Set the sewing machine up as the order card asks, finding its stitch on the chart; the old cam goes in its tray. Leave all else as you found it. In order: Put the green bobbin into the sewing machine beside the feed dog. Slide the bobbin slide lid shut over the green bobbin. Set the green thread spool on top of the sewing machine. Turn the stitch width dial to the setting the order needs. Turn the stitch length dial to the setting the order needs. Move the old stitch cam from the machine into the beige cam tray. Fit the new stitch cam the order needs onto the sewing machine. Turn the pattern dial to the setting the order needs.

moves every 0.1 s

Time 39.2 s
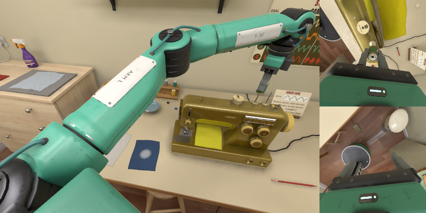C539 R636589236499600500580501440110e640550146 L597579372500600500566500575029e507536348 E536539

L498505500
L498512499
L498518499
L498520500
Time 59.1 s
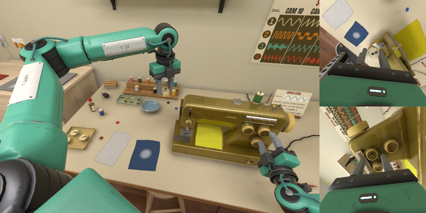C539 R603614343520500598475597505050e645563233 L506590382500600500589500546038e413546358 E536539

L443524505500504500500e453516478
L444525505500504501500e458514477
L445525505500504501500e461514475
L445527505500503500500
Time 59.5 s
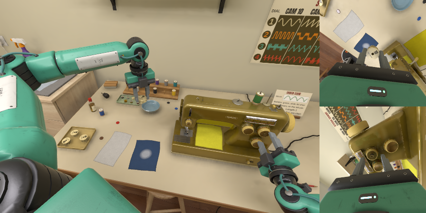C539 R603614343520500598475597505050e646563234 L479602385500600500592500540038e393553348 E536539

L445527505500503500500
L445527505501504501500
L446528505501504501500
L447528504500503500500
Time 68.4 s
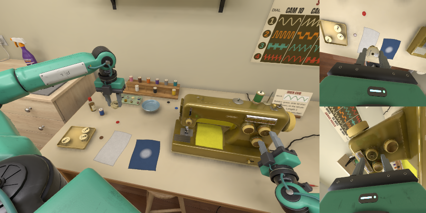C539 R603614343520500598475597505050e646563233 L454607383500600500599500485037e376560332 E536539

Re501500501 L558471494500509499500e538492539
L558472494500509499500e541487537
L558473494500509500500e544488536
L559476493500509500500e550489535
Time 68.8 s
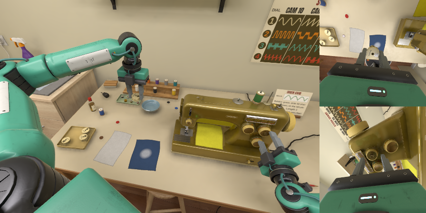C539 R603614343520500598475597505050e646563233 L476596382500600500596500473037e393556348 E536539

L560477494500509500500
L561479494500509499500
L561481493500509499500
L561482493500510500500
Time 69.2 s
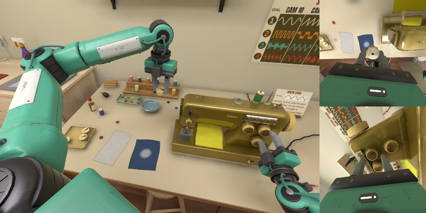C539 R603613343520500598475597505050e645563233 L505586379500600500591500459037e416551360 E536539

L562484493500510500500e560486517
L563486493501510499500
L562489494501509499500
L563492494500509500500
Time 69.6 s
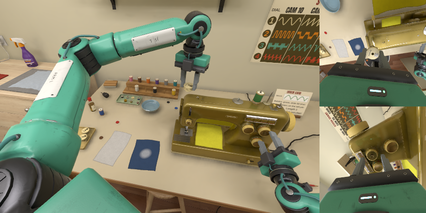C539 R603614343520500598475597505050e645563233 L529581377500600500585500447037e442545366 E536539

L563494493500510500500
L563497493501510499500
L563500494501510499500
L559504495501509499500
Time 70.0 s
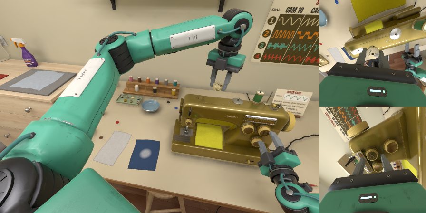C539 R603614343520500598474597505050e645563233 L560579374499600499575500434037e469543365 E536539

L554508495501508499500
L541512496500506499500
L527514498500504499500
L512512500
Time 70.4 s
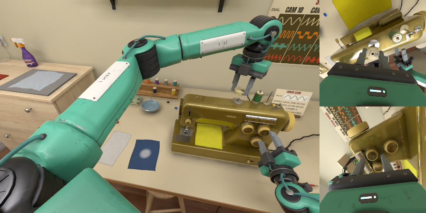C539 R603614343520500598474597505050e645563233 L579584372500600499568500427037e487545360 E536539

L503508500501501500500
L499504500
hold
hold
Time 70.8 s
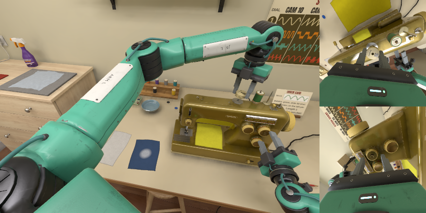C539 R603614342520500598474597505050e645563233 L580587372500600500568500426037e489546360 E536539

hold
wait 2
L497499500
L496499500
hold
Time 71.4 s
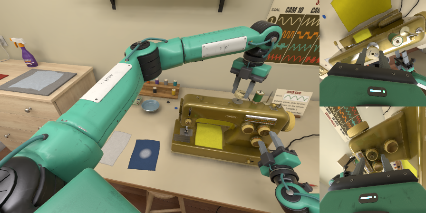C539 R603614343520500598474597505050e645563233 L580587373500600500568500426037e488546360 E536539

hold
hold
L500500499
L500502498
L500503498
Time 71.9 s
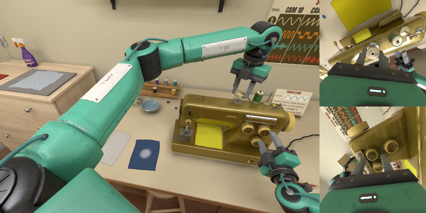C539 R603614343520500598474597505050e645563233 L580587373500600500568500426037e488546360 E536539

L499504499
L499505499
L499505499
L499506499
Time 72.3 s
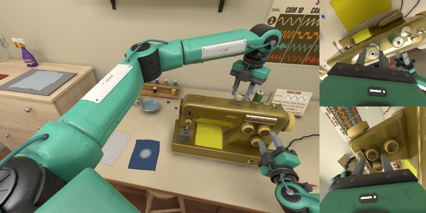C539 R603613343520500598474597505050e645563233 L580589372500600500568500426037e488547360 E536539

L499499499
hold
hold
hold
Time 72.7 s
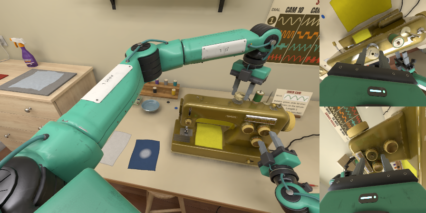C539 R603614343520500598474597505050e645563233 L580589372500600500568500426037e488547360 E536539

hold
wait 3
L498500500
hold
hold
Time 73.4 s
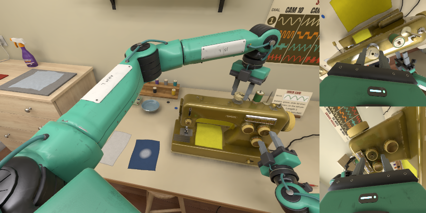C539 R603614343520500598474597505050e645563233 L580589373500600500568500426037e488547360 E536539

L498500500
hold
L498500499
L499501499
L499502499
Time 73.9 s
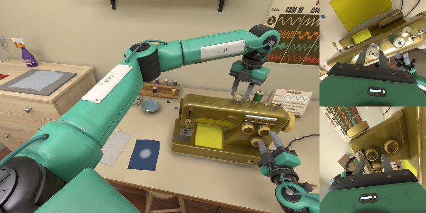C539 R603614343520500598474597505050e645563233 L580590373500600500568500426037e488548360 E536539

L499503499
L499504499
L499504499
L499503499
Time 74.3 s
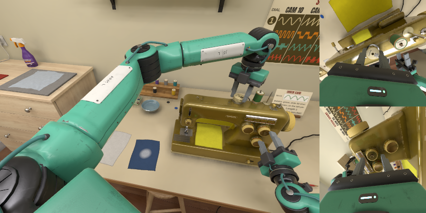C539 R603614343520500598474597505050e645563233 L580592372500600500568500426037e488549361 E536539

L499503499
hold
hold
R498499499501500505500 L499500499500500500516
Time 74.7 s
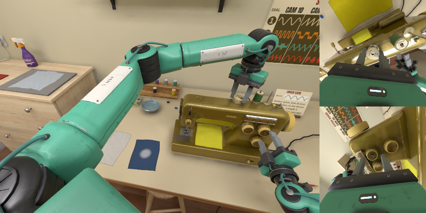C539 R603614343520500598474597505050e645563233 L580592373500600500568500426037e488549361 E536539

R495499498502500511500
R492499496504500521500
R489499495506500530500 L499497499
R487499495507500536500e501526491 L499488499
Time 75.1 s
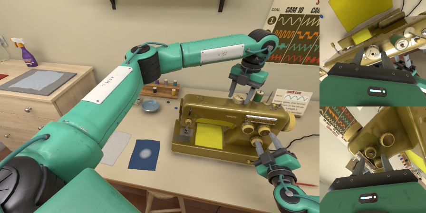C539 R601614342520501598453588509050e646569230 L580593372500600500568500426053e488549361 E536539

R486499496508500538500e499527493 L499476499
R485498496508500539500e498527493 L499464499
R485499497508500539500e497528494 L499458499
R486499498508500539500e495529495 L499462499
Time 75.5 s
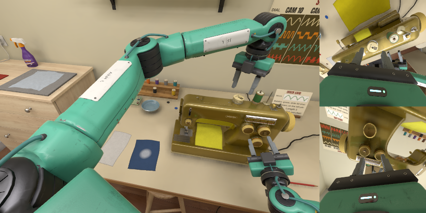C539 R595614340520501598413546517050e645581227 L580581372500600500568500426053e489542359 E536539

R486499499508500538500e494528496 L499473499
R486499501508500538500e493528496 L499485499
R487500503508500538500e491530497
R491499504507500534500e492524498 L498499500
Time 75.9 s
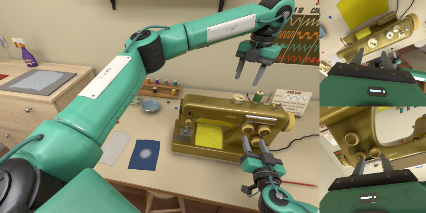C539 R589614341520501598404480520050e642593225 L580571372500600500568500426053e490538358 E536539

R494499504506500527500
R495499503504500519500
R496499501503500511500
R498499500502500505500
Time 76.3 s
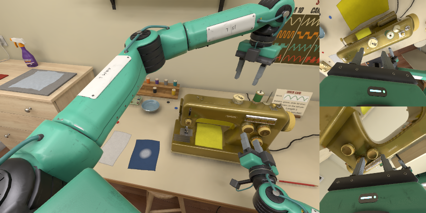C539 R587614342520500598415451517050e640600224 L580571373500600500568500426053e490538358 E536539

hold
hold
hold
R501498505
